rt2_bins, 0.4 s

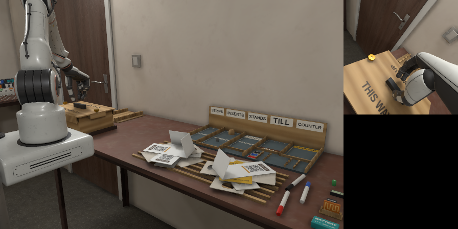R 491 521 185, 1 -1 -100, 93 37 0, 42, tips 21 35 177, 34 98 178, 9 99 178, -14 57 94, -30 56 85. Base. Camera -315 -903 470, 73 63 -25, 65 -76 -2

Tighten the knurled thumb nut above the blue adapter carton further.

0 127 156 128 127 129 185 176 128 128 128 128 128 128 128 128 128 128 128 128 128 128 128 128 128 128
